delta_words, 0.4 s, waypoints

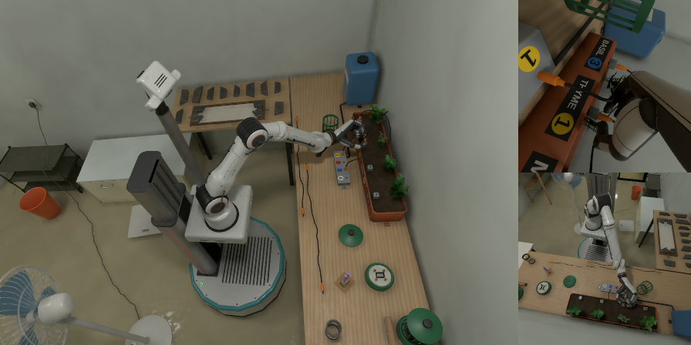R 371 1269 1032, 90 34 -25, 28 -2 96, 10, tips 24 45 155, 25 89 156, 9 64 102, -14 57 92, -31 56 83. Base. Camera 1402, -12 81 57, 99 14 0

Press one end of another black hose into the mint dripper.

R left 13 up 7 away 4 close 1t500499500i500500500m500498503r500500501l501499501 B500500500
